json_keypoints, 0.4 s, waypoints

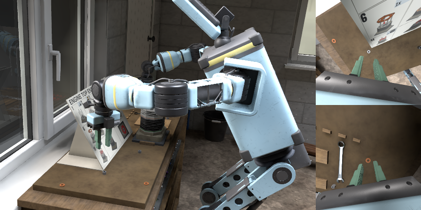R 540 -448 77, 1 0 -100, 50 -86 1, 30. L 513 365 145, 1 -1 -100, -61 -79 0, 30. Base. Camera 128 1473 665, 16 -94 -29, -98 -19 7
{"right": {"points": [538.6, -447.9, 197.1, 527.5, -426.8, 77.0, 552.4, -469.7, 77.3]}, "left": {"points": [512.2, 365.8, 264.5, 497.8, 345.2, 144.6, 528.1, 384.6, 144.5]}, "base": [0.0, 0.0, 0.000]}

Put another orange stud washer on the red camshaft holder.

{"right": {"points": [538.8, -447.8, 197.2, 527.6, -426.6, 77.0, 552.6, -469.6, 77.4]}, "left": {"points": [603.6, 480.0, 203.0, 592.2, 458.2, 83.0, 617.0, 501.3, 83.1]}}
